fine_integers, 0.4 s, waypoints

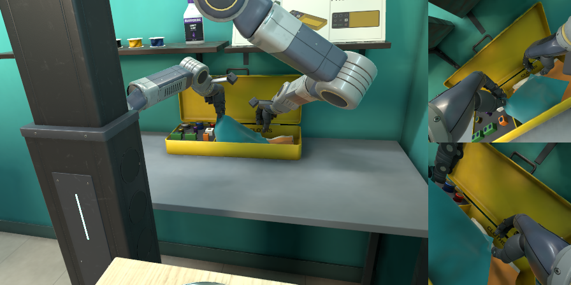R 529 -233 78, 29 21 -93, 85 39 35, 29, tips 14 25 124, 24 69 125, 7 69 125, -10 41 66, -21 39 59. L 440 -99 153, 25 -5 -97, -97 2 -25, 0, tips 14 -38 126, 23 -50 126, 8 -51 127, -10 -43 56, -22 -42 51. Base. Camera -551 -370 480, 88 27 -39, 26 -96 -6
52863,-23284,7791,15834,25105,5120,2911,1448,2481,12408,2403,6874,12538,676,6911,12534,-961,4072,6625,-2097,3928,5950,43994,-9937,15320,-20704,21335,-3158,0,1445,-3795,12577,2315,-5008,12566,758,-5127,12651,-1005,-4298,5590,-2187,-4191,5084,0,0,0

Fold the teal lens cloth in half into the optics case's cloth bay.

53291,-22348,7488,15809,24953,4885,2724,1458,2521,12412,2400,6837,12536,674,6856,12530,-963,4073,6636,-2160,3926,5956,43989,-9939,15328,-20708,21335,-3159,0,1666,-6033,11763,2114,-4005,12195,562,-4079,12103,-1021,-4325,5576,-2152,-4190,5079,5,6,1
